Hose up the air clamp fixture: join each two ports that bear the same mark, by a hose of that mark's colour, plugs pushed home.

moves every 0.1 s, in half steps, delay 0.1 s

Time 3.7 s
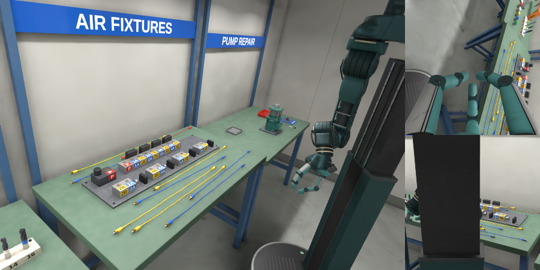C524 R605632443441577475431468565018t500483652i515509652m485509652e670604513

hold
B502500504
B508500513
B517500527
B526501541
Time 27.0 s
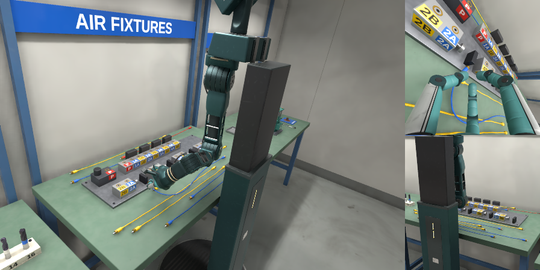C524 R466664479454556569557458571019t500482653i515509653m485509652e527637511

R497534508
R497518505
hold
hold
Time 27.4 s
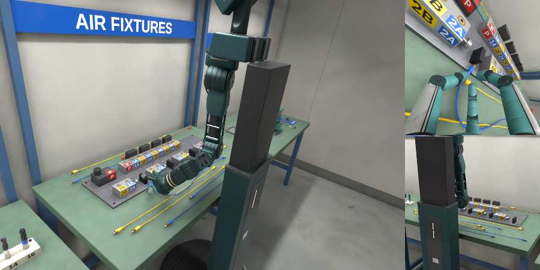C524 R466670480454556569557459571019t500482653i515509653m485509652e528636513

hold
R500500500
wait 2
R492510513
R481520525
R480524529
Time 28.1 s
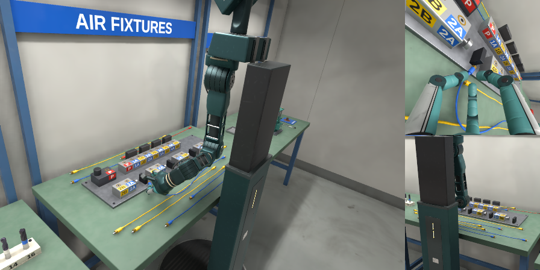C524 R465672482454556569557458571019t500482653i515509653m485509652e529636514

R485520522
R492514513
R495508507
R498504502
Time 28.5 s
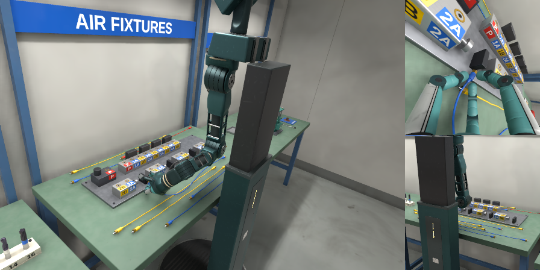C524 R462675486454556569557459571018t500483652i515509653m485509652e531636516

hold
hold
hold
Rt500502501i497498500m502499501
R498504502t500504500i495497499m504498500
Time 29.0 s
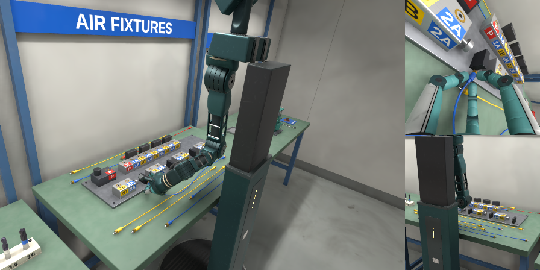C524 R462676486454556569557459571018t500483652i515509653m485509652e531636516

Rt500504500i495497500
R500504500t500504500i495497500m505497500
R500504500t500502499i496498498m504498498
R500504500t500504498i494497496m506496496
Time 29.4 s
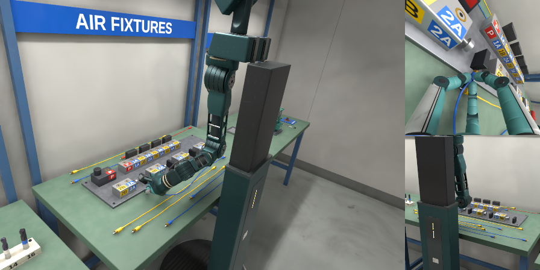C524 R462676486454556569557459571007t500488652i510506653m489506653e531636516

hold
R500500500t500506498i496497498m507496497
R500496500
R500484500
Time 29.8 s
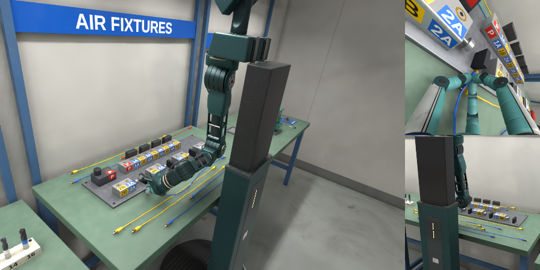C524 R462676486454556569557459571003t500489652i506504650m490506652e531636516

R500470500
R500462500
R500462500t500504498m506497497
R498470498t500504498
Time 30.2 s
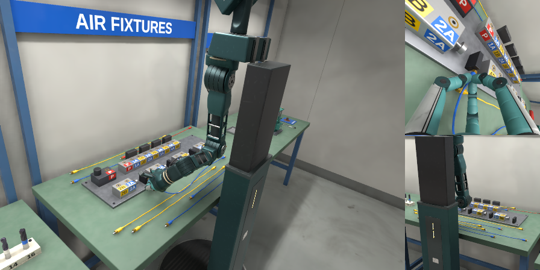C524 R462670486454556569557459571001t500490652i505503650m490506652e531636516

R498480500
R500490500
R500496500
hold
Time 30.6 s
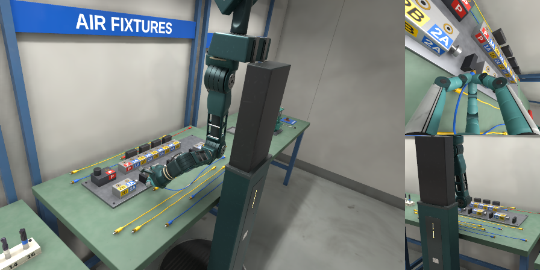C524 R462667486454556569557459571001t500490652i505503650m490506652e531636515

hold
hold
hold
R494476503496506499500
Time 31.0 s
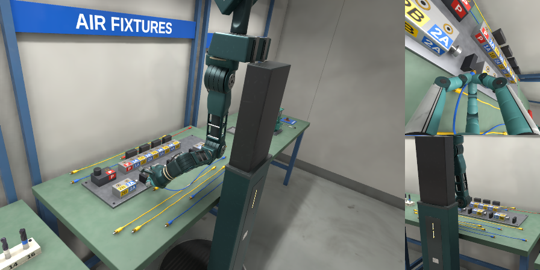C524 R462667486454556569557459571001t500490652i505503650m490506652e531636515

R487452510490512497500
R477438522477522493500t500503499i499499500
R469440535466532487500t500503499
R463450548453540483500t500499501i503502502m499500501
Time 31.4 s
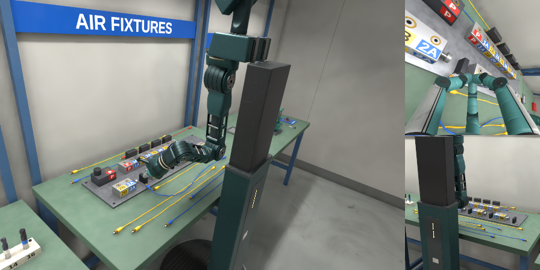C524 R459657489465566566563464569000t500491652i506503650m492504651e530637511

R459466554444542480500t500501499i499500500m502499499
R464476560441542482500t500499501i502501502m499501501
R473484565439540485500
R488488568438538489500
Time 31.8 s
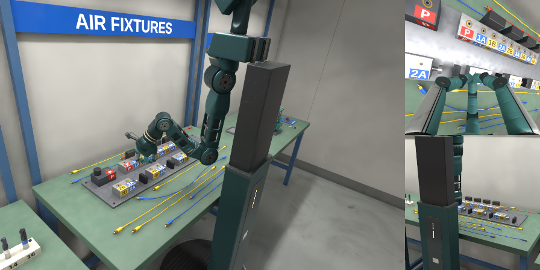C524 R452651499492591541578480559002t500490652i508504652m492505652e521637501

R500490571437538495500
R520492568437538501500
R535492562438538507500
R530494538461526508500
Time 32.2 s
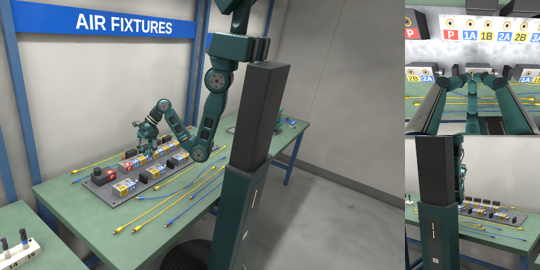C524 R453650512501600497592501540003t500490653i508505653m491505652e514637504

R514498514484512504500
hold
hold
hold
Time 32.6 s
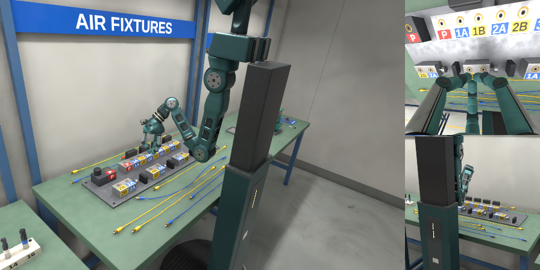C524 R456649515497599484595508531003t500490653i508505653m491505652e518637505

hold
R495496491502490502500t500497500i503502500m497502500
R487496478508480503500t500492500i508504500m493504500
R477508457517464508500t500489500i510506500m491505500
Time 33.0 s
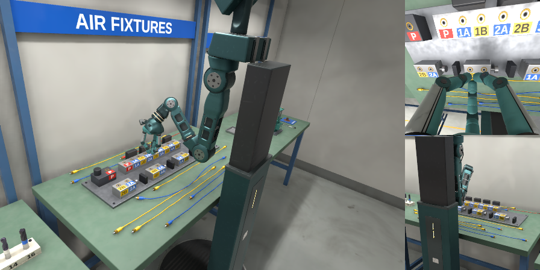C524 R455649514497599485593508536006t500488653i509505653m490506652e517637505

R475520437524452513500t500492500
R480528422531442518500
R488530415534436523500
R495528414534434527500
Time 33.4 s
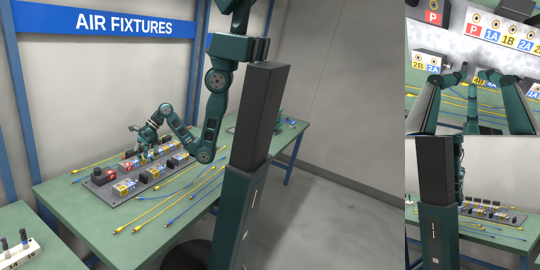C524 R451653501489599502574506567025t500479653i518511653m482510652e520637503

R504524417535436529500
R513522421535438531500
R520520428535438533500
R529516437534438536500
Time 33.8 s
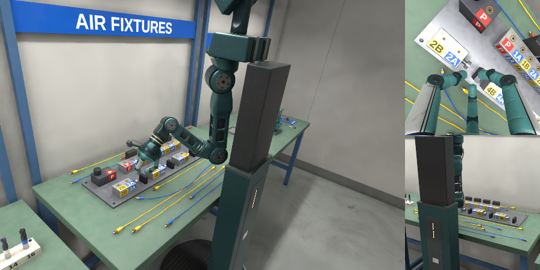C524 R451658484464592517536496593026t500479653i519511653m482510652e532637504

R537516446532438536500
R542516453530438538500
R543518461528440536500
R542522468525442535500
